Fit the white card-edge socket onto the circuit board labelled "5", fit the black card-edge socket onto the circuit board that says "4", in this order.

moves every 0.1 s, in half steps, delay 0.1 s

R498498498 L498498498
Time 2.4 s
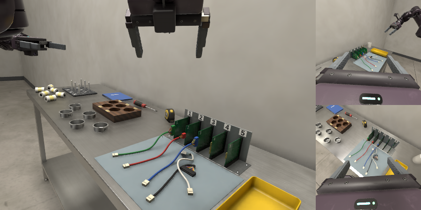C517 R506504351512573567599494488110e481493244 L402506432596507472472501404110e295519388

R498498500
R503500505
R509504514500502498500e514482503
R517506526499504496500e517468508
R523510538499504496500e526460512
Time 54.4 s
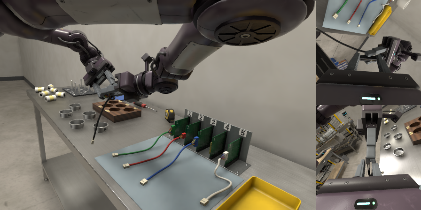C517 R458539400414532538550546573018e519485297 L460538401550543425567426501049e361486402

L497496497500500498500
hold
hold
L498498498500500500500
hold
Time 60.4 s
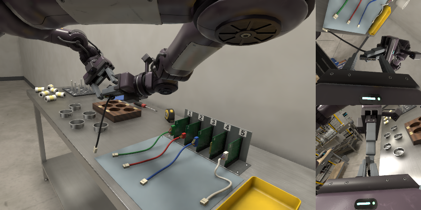C517 R458539400413532538550546573009e519485297 L459537403550543425566425501063e360485403

R508498491498508498500 L455478537
R517496487495514495500 L445478537
R530494482493520492500e488464469 L434482531
R540492476491526492500 L426486529
R545492471490530490500 L425488527
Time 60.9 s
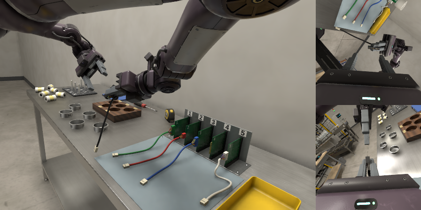C517 R464538397421538548561547564009e516474288 L445532414550543425566425501063e350480405

R549494470488530489500 L427488527
R551494470488530489500 L433490525
R551494472488532489500 L442490520
R551494470488532489500 L458494514
R552492468488532487500 L474496507
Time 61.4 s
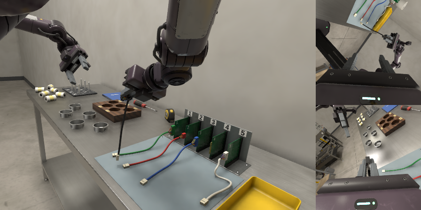C517 R479537389442552563581545537009e505459276 L427529422550543425566425501063e340475406

R552492468488532487500 L487498501
R552492468488530489500
R552494468488530489500
R552494468488532489500
R552492466488532489500
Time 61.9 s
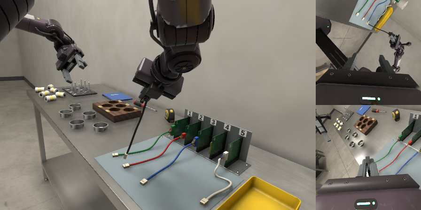C517 R494535380470564570592538505009e493449267 L425529422550543425566425501063e340475406

R552492466488532489500e467482481
R552494466488532487500e476496478 L497498497
R551498470488530487500e486508479
R551512480488530489500e510520492
R550530494488530489500e533528509
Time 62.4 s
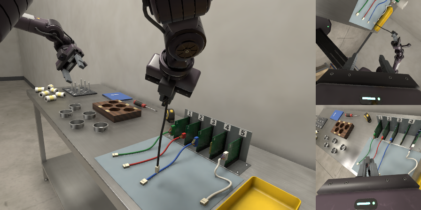C517 R510535372499574567593526473009e487449261 L425529422550543425566425501063e340475406

R549550511490526490500e554526532
R546562524490524492500e570530554
R545572530490524492500
R545576530492524490500
R543576530492524490500e566552574
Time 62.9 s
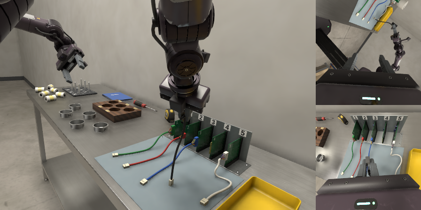C517 R524551378521579557585515449009e504458274 L425529422550543425566425501063e340475406

R543576530492524490500
R543576530491524492500
R543572530491524492500
R539566529491520492500
R533556528493514494500
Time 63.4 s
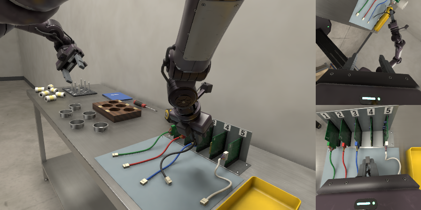C517 R537572386538581544571504430009e517478292 L425529422550543425566425501063e339475406

R529542525497510495500
R526532522
R522522519
R517514516
R512508513
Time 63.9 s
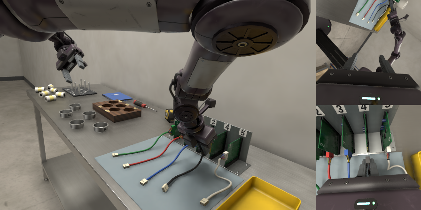C517 R545583393543581539567500426009e519489299 L425529422550543425566425501063e339475406

R507504508
hold
hold
R497498497
hold
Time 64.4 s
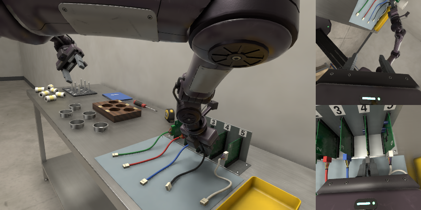C517 R547584395543581540567500426009e519490299 L425529422550543425566425501063e339475406

hold
R500496500498502500500
R504496501496502501500
R505496503
R503498503
R503498503
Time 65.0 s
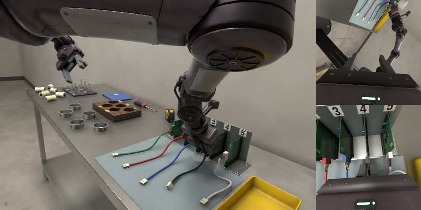C517 R548584395543582538567499425009e519492301 L425529422550543425566425501063e339475406

R507498506
R510498508
R512498511503500497500
R516498512
R519498514
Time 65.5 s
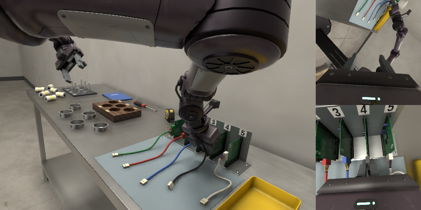C517 R548584396543582538567499426009e519493301 L425529422550543425566425501063e340475406

R521498517503502497500
R524498520505502495500
R528498522
R524498520
R524498520
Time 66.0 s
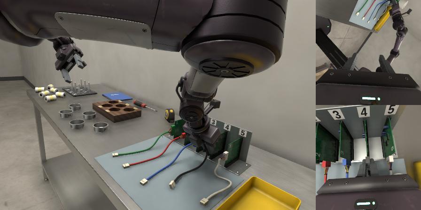C517 R549584397543582538567499426009e519494302 L425528422550543425566425501063e340475406

hold
hold
R516498512
R507498504502502498500
R500498498500502500500
